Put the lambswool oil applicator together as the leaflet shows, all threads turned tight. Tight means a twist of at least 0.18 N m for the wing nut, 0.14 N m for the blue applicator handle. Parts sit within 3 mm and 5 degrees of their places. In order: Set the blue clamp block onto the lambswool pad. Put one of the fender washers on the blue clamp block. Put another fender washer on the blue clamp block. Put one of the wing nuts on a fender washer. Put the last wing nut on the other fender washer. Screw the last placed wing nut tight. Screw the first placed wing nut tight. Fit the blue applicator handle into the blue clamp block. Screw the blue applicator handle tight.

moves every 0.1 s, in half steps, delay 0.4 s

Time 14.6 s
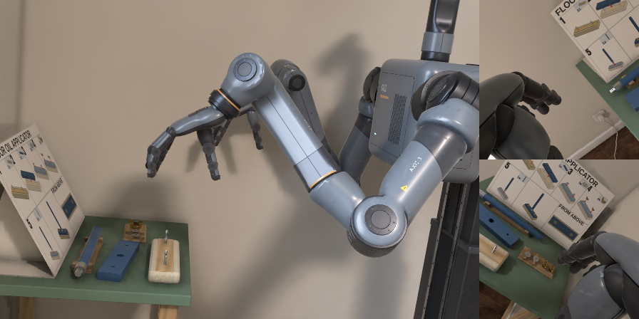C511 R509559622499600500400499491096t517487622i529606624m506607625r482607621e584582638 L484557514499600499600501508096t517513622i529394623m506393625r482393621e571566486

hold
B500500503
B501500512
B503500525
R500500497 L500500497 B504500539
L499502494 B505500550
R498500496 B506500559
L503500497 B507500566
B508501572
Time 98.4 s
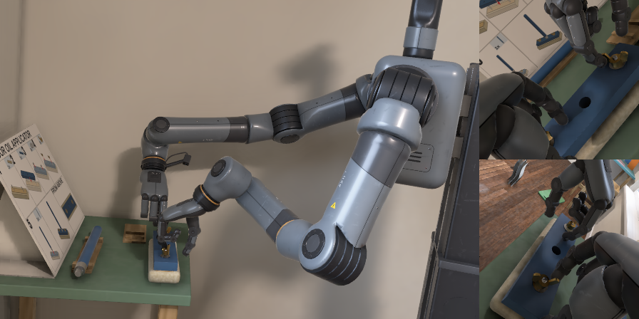C511 R463612594500600500517500401024t517520624i526578625m506544575r487540567e539543627 L478613559497600502599504487022t517480623i526427625m506456575r487460567e552578479

R522506521i499491499e525512542
R528506510
R528504497
R523506485
R515506476i500503501
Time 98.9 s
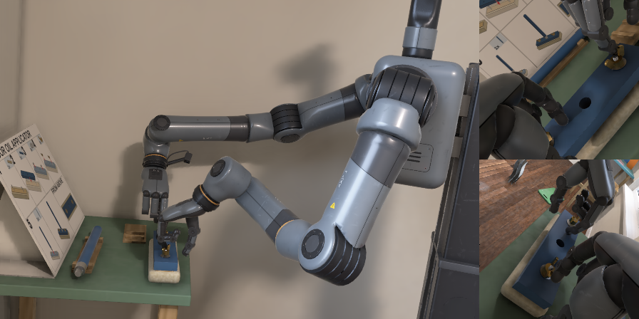C511 R465611599499600500516500401022t517520624i526573625m506544575r487540567e542544633 L478613559497600502599504486021t517480623i526428625m506456575r487460567e552578479

R505504473
R495504472i501506501
R482504475i501506501
R474504481i501506501
R473504488i501505500
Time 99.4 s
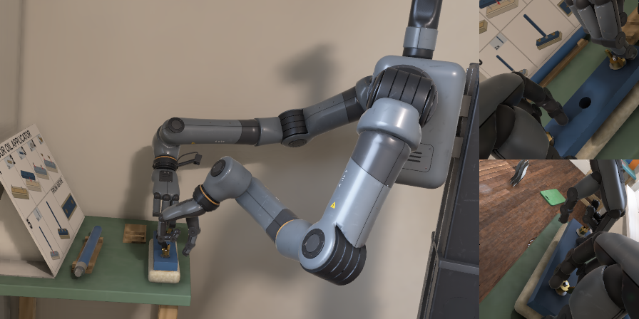C511 R470612596500600500516500401020t517520624i525568625m506544575r487540567e547548638 L478613559497600502599504487022t517480623i526427625m506456575r487460567e552578479

R478504495i501505500
R483502499
hold
hold
Li501494501
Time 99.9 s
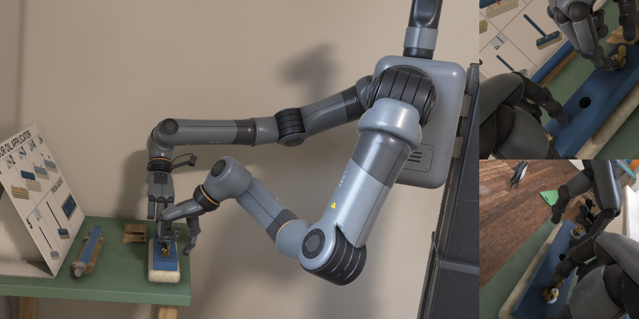C511 R467612592500600500517500401022t517520624i526574625m506544575r487540567e543546632 L478613559497600502599504487022t517480623i526427625m506456575r487460567e552578479

R490502499500498500500t500503500i500499500
R493502496500488500500t499509500i499492500
R495502493500478500500t500507500i499488500
R498502493500472500500i499489500
R499502494500470500500t500503500
R501504496500470500500t500503500i500497499
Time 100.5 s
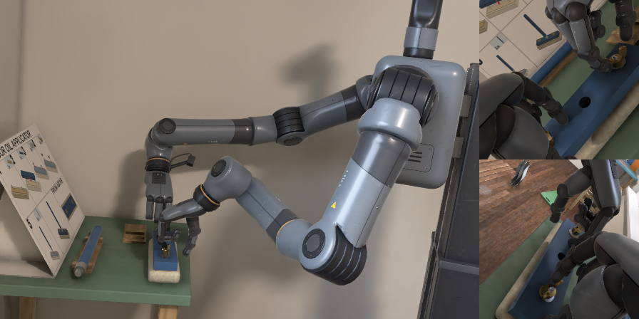C511 R467612591500600500521500402019t517523624i526573625m506544575r487540567e541545630 L478613559497600502599504487022t517480623i526427625m506456575r487460567e552578479

R502504494500472500500t500501499i500495498
R498504496500482500500t500504499i499492498m500500498r500501498
Rt500506498i499491498m500500497r500500497 Li501494502
R496502502500504500500t500504499i499494499m500500497r500500497
R495504503500510500500m500500497r500500498
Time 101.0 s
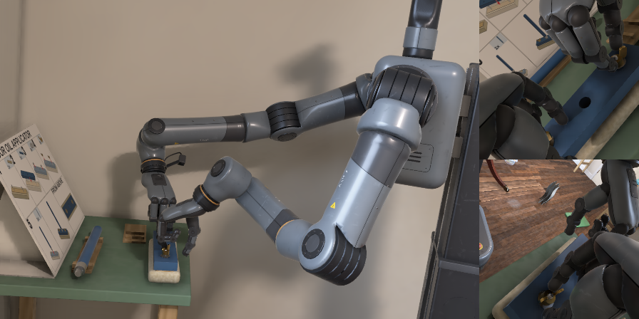C511 R468612589499600500546500411008t517529624i525563625m506544575r487540567e536541621 L478613559497600502599504487022t517480623i526427625m506456575r487460567e552578479

R493504505501518498500t500497501i501505501m500500502r500500503
R493504505500528497500m500500503
R493504505498534499500t500497501i501505501
R495504503500536500500t500499501i500503501e530522548
R496502502500536500500 Li501494501
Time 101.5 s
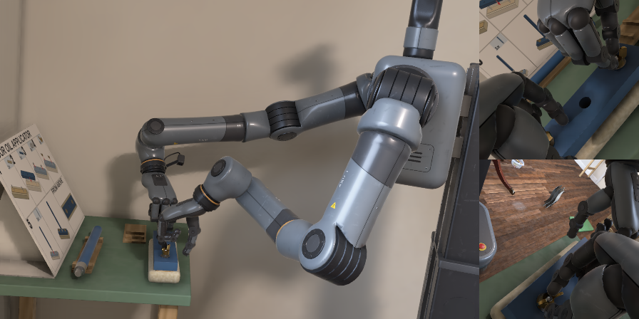C511 R468612589499600500542501409002t517533622i525559624m506544572r487540564e537542623 L478613559496600502599504486022t517480623i526427625m506456575r487460567e552578479

R496502502500536500500
R493504502499536502500 Li501494500
R493504502497536500500i500499500
R492502504498536499500
R492502504500536500500i500498500
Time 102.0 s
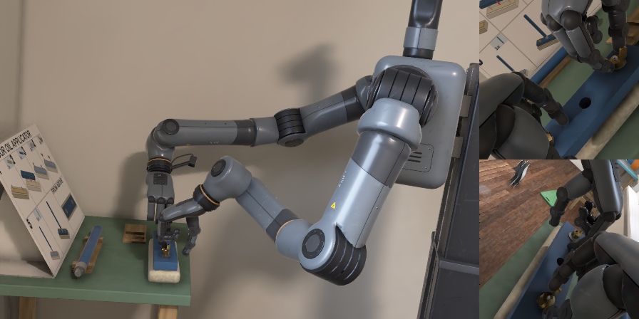C511 R468612589500600501511501401007t517531624i525564626m506544575r487540567e545548634 L478613559496600502599504487022t517480623i526427625m506456575r487460567e552578479

R492502504500536500500i500498499e527510527
R491502505500536500500i500498499
R491504505500536500500i500498499
R491502505502536501500i500497499
R492502506502536501500 Li500496502
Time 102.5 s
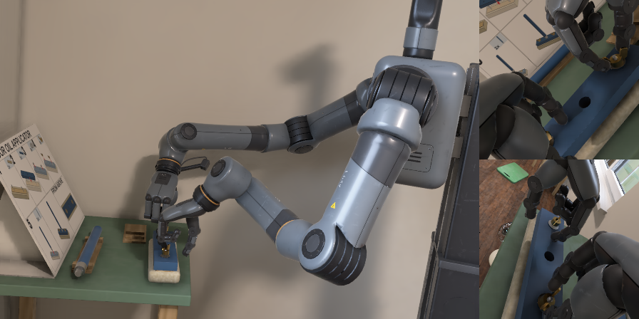C511 R468612589500600500478500402007t516530624i525564626m506544575r487540567e553552642 L478613559497600502599504487022t517480623i526426624m506456575r487460567e552578479

R492502506500536500500 L500528497
R491502508500538500500t502501499i500497499
R491502508500538500500
R489502507500538503500
R491502508502538501500
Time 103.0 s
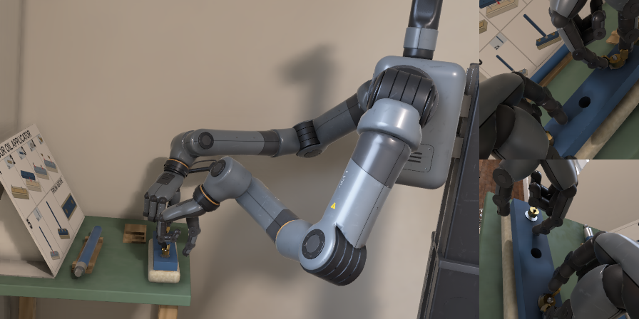C511 R468612590500600500448500414007t515530624i525563625m506544575r487540567e559556646 L478613559497600502599504486022t517480623i526427625m506456575r487460567e552578479

R491502508500538500500t502507499i499494498m500500499r500500499
R491502508500538500500t503513497i499488496m500500497r500500497
R491502508502538501500t504518495i499483494
R492500509502536501500i499485494m500500497r500500497 Li500496501
R491500511503524500500t505512497i499487496m500500497r500500497
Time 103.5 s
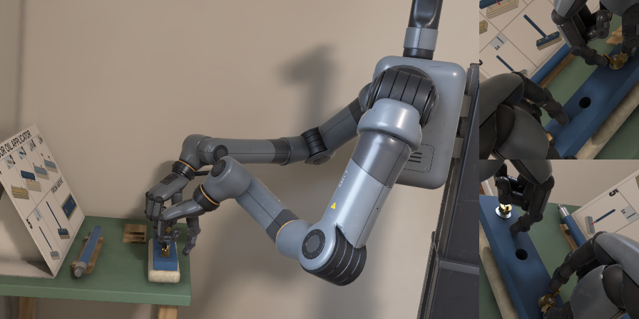C511 R468612589500600499421500439006t514530623i525562624m506544574r487540566e565561646 L478613559496600502599504486022t517480623i526427625m506456575r487460567e552578479

Rt505507498i499491497m500500497r500500497
R491500511t505504499i499493498m500500497r500500497
Rt505502500i500495498m500500497r500500497
R496504502500500500500t505500501i500497499m500500497r500501498 Li501495500
hold
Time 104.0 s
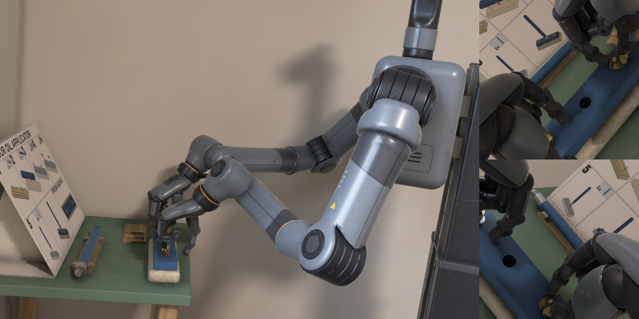C511 R468612589500600500411500455000t512536622i525560624m506544569r487540562e568565644 L478613560496600502599504486022t517480623i526427625m506456575r487460567e552578479

Rr500501500
Rm500500501
R497502500500500500500 L503528497
hold
Li500496502
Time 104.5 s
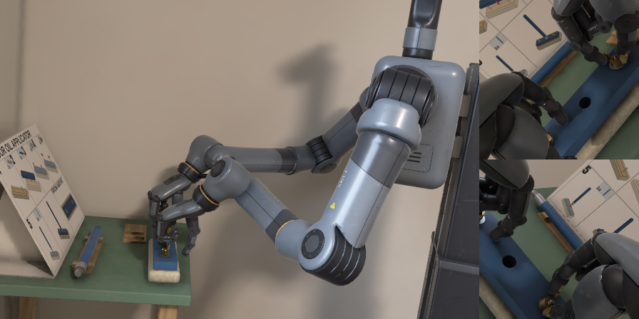C511 R468612589500600499411499454001t512535622i525561624m506544566r487541559e569565644 L478613560497600502599504486022t517480623i526427624m506456575r487460567e552578479

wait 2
R495502503t505499500i500498499m500500501r500500501 L501514496
R492502509501504498500t504493501i500504500m500500504r500499504 L499490494
R493502512t503487501i501510501m500500506r500499506 L495478493495516493500
R495500509t503487501i501512501m500500506r500500506 L494476495498540496500i500501500
R500488503t503489500i501509500m500500504r500500504 L495482493498558499500i500503499
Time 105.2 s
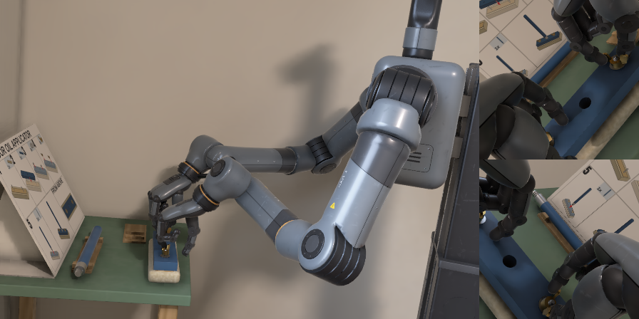C511 R468612589499600499411499454001t512535622i525561624m506544567r487541559e568565644 L478613560497600502599504486022t517480623i526427625m506456575r487460567e552578479

R502470501t502495500 L495486491498568499500i500504499
R502470520502504501500t501499500i500501500m500500501 L492488491498572499500
R504484548502508501500 L489492491500572497500
R505506554500508500500 L489494488500572497500
R503522537 L487494487498572499500
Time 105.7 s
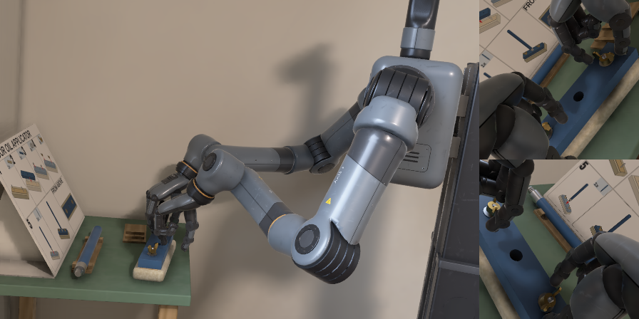C511 R467610591500600500411500455021t516520623i526572625m506544574r487541566e568564644 L477609558500600499590500456023t517480623i526426625m506456575r487460567e546573470

R503524518501502498500 L487494487500570500500
R501512506501502498500 L489498488500566500500
L492504491500552500500
R500500500 L495510493500534500500
L498510496500518497500
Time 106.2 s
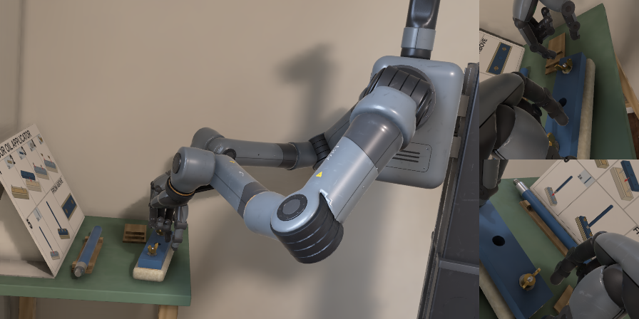C511 R468610600500600500409500460022t517520623i526573625m506544575r487540567e572563648 L474607555500600496543497410022t517480623i526427625m506456575r487460567e534558460

hold
L500500500500502500500
hold
hold
R500508500
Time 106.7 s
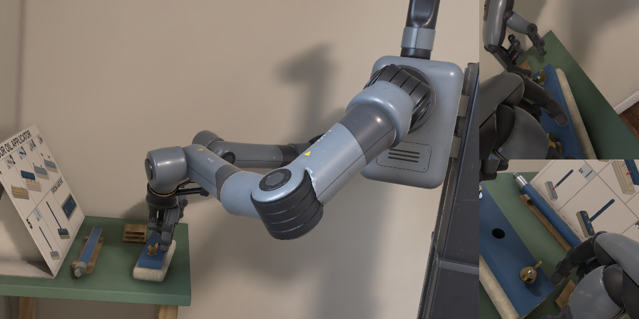C511 R468611601500600501408500460022t517520623i526573625m506544575r487540567e572564648 L473608553499600496510496401022t517480623i526427625m506456575r487460567e528553461

R502520501
R503522500
hold
hold
hold
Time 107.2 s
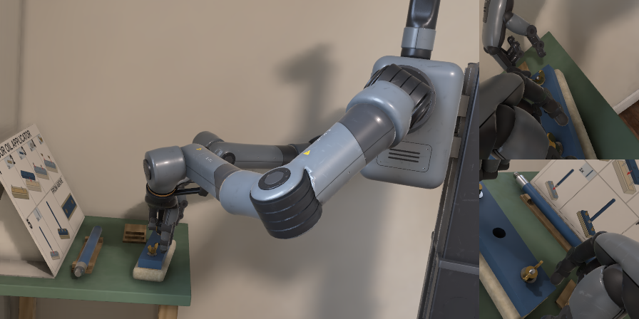C511 R468613601500600501408501460022t517520623i526573625m506544575r487540567e572564647 L473608553499600496510496401022t517480623i526427625m506456575r487460567e528553461

R502506501 L498500499
R502510501 L494500495
R503514500i500501500 L491500492
R504518501 L491500492
R504520501i500502501 L492500494
R504522501 L489500494
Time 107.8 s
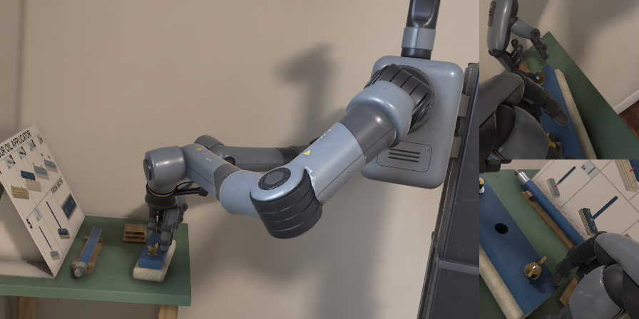C511 R468614601499600500408500460021t517520623i526572625m506544575r487540567e572564647 L472608553499600496510496401022t517480623i526427625m506456575r487460567e528553461

R506524502 L489500494
R506526502i500503501 L489500494
L489500494
Ri500504501 L488500493
R506528502 L488500493
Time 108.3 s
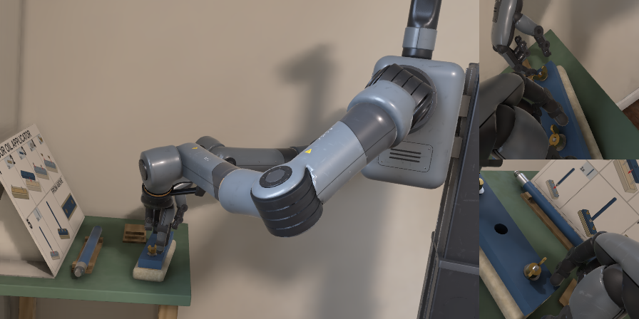C511 R468614601498600500408498460021t517520623i526571625m506544575r487540567e573565647 L470608550499600496510496401022t517480623i526427625m506456575r487460567e528552461

L489500494
Ri500505501 L489500494
L487500494
L487502494
Ri500505502 L488502493
